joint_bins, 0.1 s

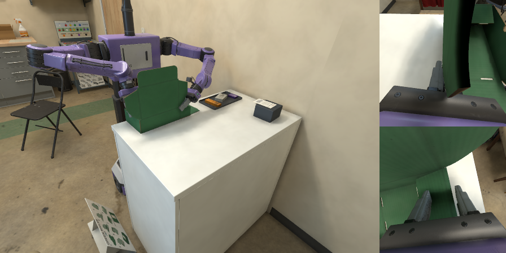R joints 107 61 67 130 39 80 54, 483 -189 985, 49 2 -87, -1 -100 -3, 52. L joints 80 49 85 98 118 44 -85, 530 43 970, 10 -82 -56, -98 1 -18, 7. Torso joints 782. Base. Camera 1309 -523 1442, -66 54 -52, 61 79 4

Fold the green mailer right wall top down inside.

123 127 126 126 123 125 132 141 128 128 128 128 128 128 128 0 128 128 128 128
